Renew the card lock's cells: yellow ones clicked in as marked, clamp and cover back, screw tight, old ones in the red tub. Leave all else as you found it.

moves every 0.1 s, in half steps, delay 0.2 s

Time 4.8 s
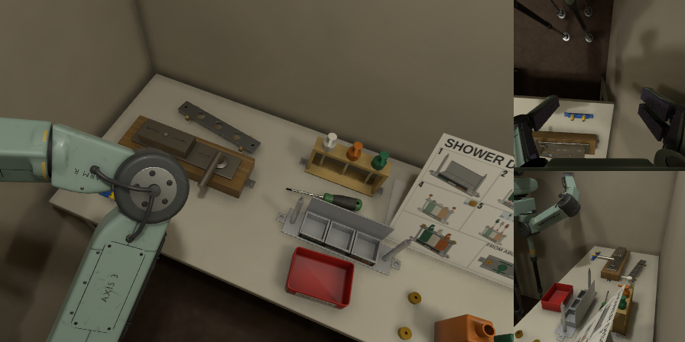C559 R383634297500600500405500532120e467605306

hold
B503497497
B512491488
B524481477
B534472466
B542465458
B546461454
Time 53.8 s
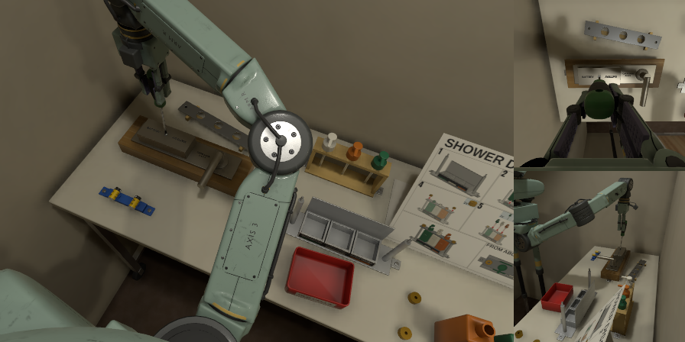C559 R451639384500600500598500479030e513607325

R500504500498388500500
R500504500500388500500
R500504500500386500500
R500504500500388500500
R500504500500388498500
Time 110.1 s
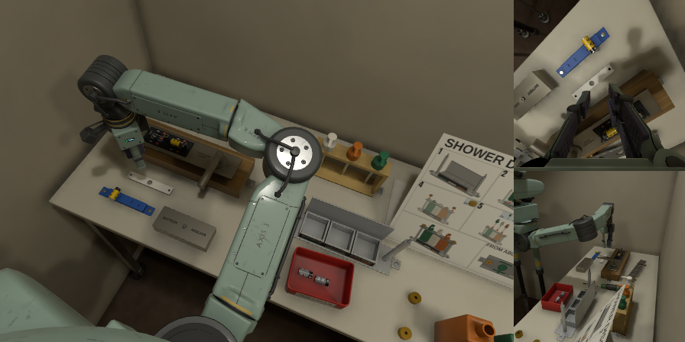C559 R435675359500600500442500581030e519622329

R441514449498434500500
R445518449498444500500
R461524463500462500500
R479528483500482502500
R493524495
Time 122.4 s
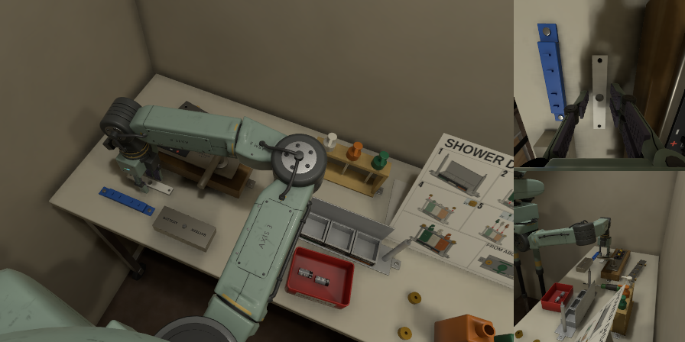C559 R440697358500600500538500592036e525625327

hold
hold
hold
hold
hold
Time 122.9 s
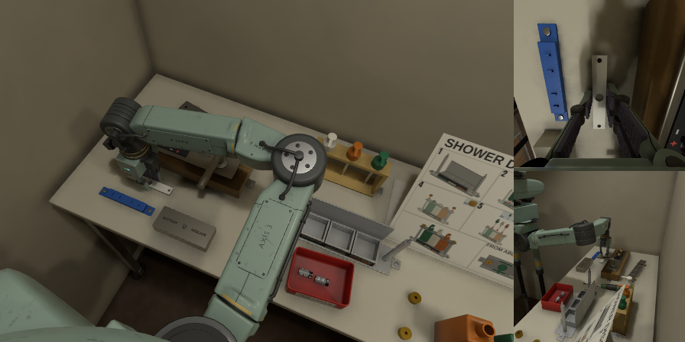C559 R440697358500600500538500592022e525625327

hold
hold
hold
R502472502
R505444509
R512420533
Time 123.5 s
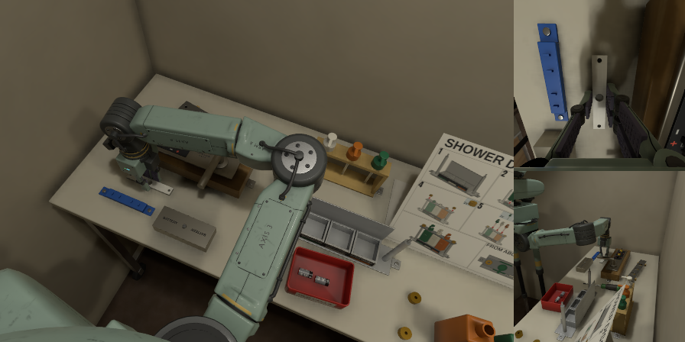C559 R440695358500600500538500592021e525625327

R522416556
R529420577
R534428586
R531452581
R527474569
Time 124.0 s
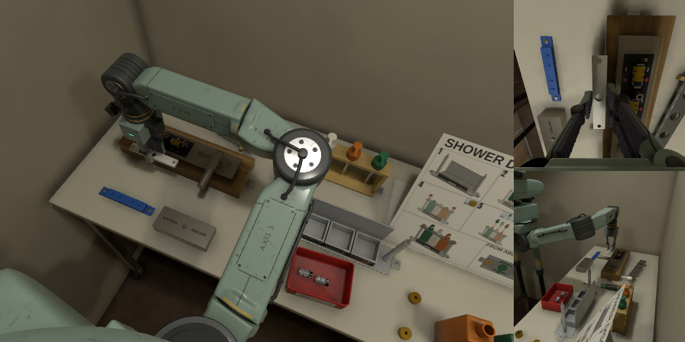C559 R446675372500600499538501592021e523618325

R518500546
R509514525
R503518510
R501514504
R500510500
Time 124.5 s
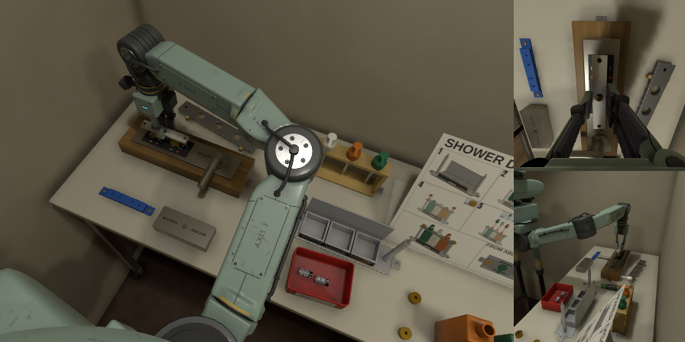C559 R450673383500600500538500592021e521619327

R500506500
hold
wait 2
R500502500
R502506500
R502506500
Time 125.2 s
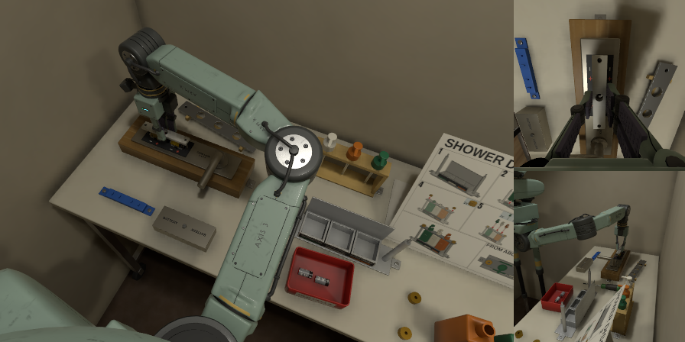C559 R450675383500600500538500592021e521620327

R500506500
R500506500
R500506500
R500506502
R500504500
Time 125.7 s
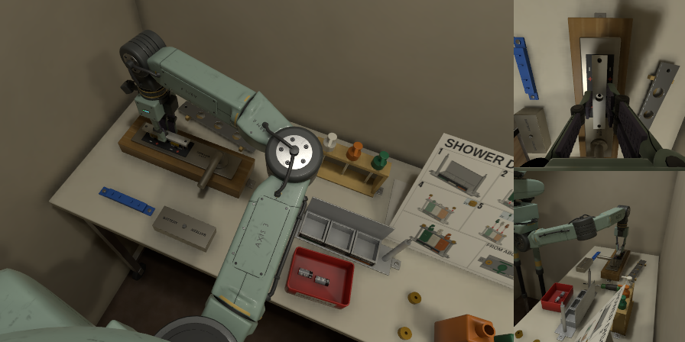C559 R451677383500600500538500592021e521621327

R500502500
hold
hold
R500504500
R500508500
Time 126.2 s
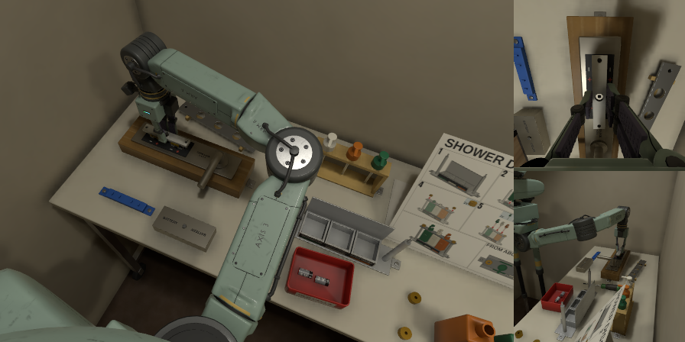C559 R451677383500600500538500592021e521621327

R500510500
R500506500
hold
hold
R500502500500500500540
R500502500500500500540
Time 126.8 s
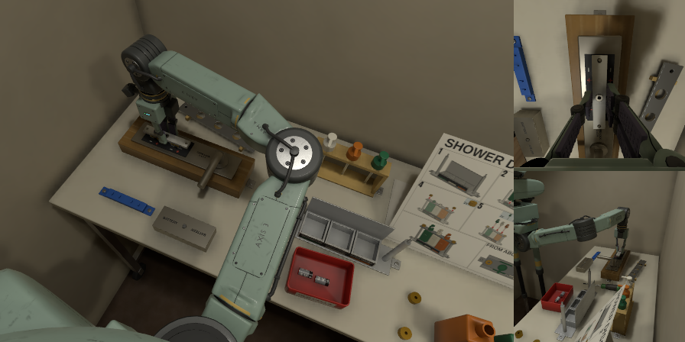C559 R451679383500600500538500592021e522622327

R500502500500500500540
R500500500500500500540
R500500500500500500540
hold
hold
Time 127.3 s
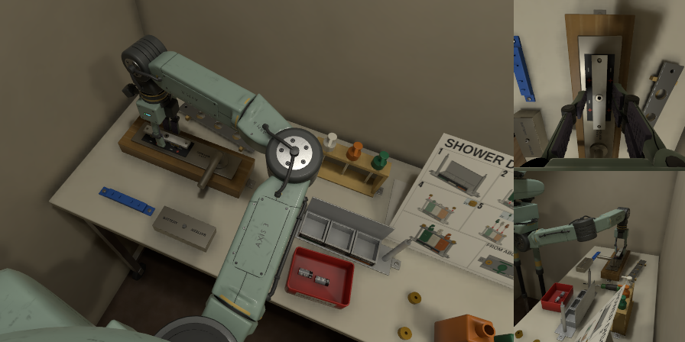C559 R451679383500600500538500592051e522622327

hold
hold
hold
R501486496
R502460488
R511448458
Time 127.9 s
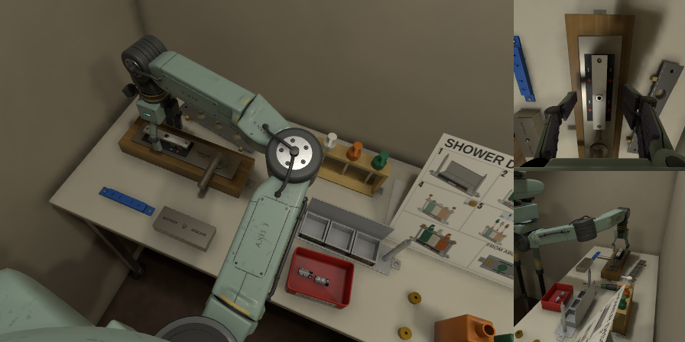C559 R451679383500600500538500592073e522621327

R523462418
R533480389
R538488376
R537490374e573494444
R535490372e570520452
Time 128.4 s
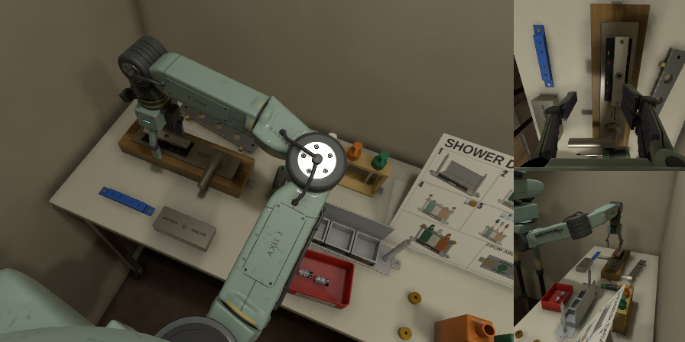C559 R456670365500600501538499592073e535614317

R536494376e562522453
R536502378e558514448
R530524395e548510453
R522554422e536522469
R512564456
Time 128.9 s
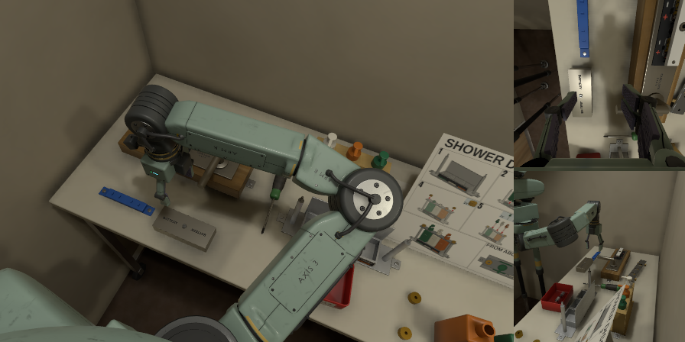C559 R465669334500600502538498592073e551617303

R506552481
R501536494
R500522498
R500514500
R500508500
